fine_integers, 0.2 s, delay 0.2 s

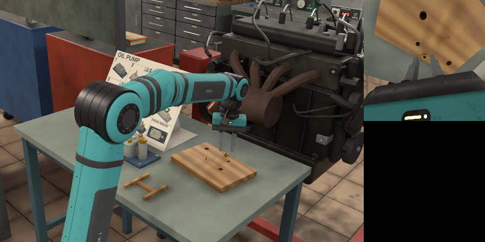R 757 108 897, 0 0 -100, -66 75 0, 29. Camera -257 -671 1583, 64 64 -42, 71 -70 4
75677,10752,89746,-10985,29392,31,2914

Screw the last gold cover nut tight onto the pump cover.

75737,10819,89575,-11108,29384,38,2914
